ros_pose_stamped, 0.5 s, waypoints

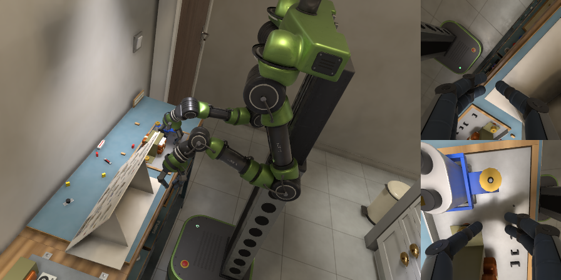R 410 -90 54, 0 -8 -100, -100 1 0, 35, tips 0 -22 144, 12 30 146, -12 30 146. L 289 262 141, 0 -1 -100, 82 57 0, 14, tips 0 16 145, 12 -15 146, -12 -15 147. Base. Camera 133 1035 1021, 6 -78 -62, -95 -24 21
right_pose: {position: {x: 0.4103, y: -0.0900, z: 0.0538}, orientation: {x: 0.705, y: -0.708, z: 0.029, w: 0.027}}
right_gripper: {position: 0.0347}
right_thumb: {thumb_x: 0.0000, thumb_y: -0.0220, thumb_z: 0.1435}
right_index: {index_x: 0.0115, index_y: 0.0298, index_z: 0.1463}
right_middle: {middle_x: -0.0115, middle_y: 0.0298, middle_z: 0.1464}
left_pose: {position: {x: 0.2889, y: 0.2623, z: 0.1411}, orientation: {x: 0.461, y: 0.887, z: -0.003, w: 0.004}}
left_gripper: {position: 0.0141}
left_thumb: {thumb_x: 0.0000, thumb_y: 0.0161, thumb_z: 0.1453}
left_index: {index_x: 0.0115, index_y: -0.0149, index_z: 0.1464}
left_middle: {middle_x: -0.0115, middle_y: -0.0153, middle_z: 0.1466}
base: {forward: 0.0000, left: 0.0000, turn_left: 0.000}

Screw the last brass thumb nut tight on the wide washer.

right_pose: {position: {x: 0.4324, y: -0.0596, z: 0.0542}, orientation: {x: 0.703, y: -0.709, z: -0.034, w: -0.038}}
right_gripper: {position: 0.0453}
right_thumb: {thumb_x: 0.0000, thumb_y: -0.0332, thumb_z: 0.1458}
right_index: {index_x: 0.0115, index_y: 0.0299, index_z: 0.1464}
right_middle: {middle_x: -0.0115, middle_y: 0.0302, middle_z: 0.1463}
left_pose: {position: {x: 0.2890, y: 0.2625, z: 0.1410}, orientation: {x: 0.461, y: 0.887, z: -0.003, w: 0.003}}
left_gripper: {position: 0.0144}
left_thumb: {thumb_x: 0.0000, thumb_y: 0.0164, thumb_z: 0.1454}
left_index: {index_x: 0.0115, index_y: -0.0153, index_z: 0.1465}
left_middle: {middle_x: -0.0115, middle_y: -0.0157, middle_z: 0.1467}
base: {forward: -0.0001, left: 0.0000, turn_left: 0.000}
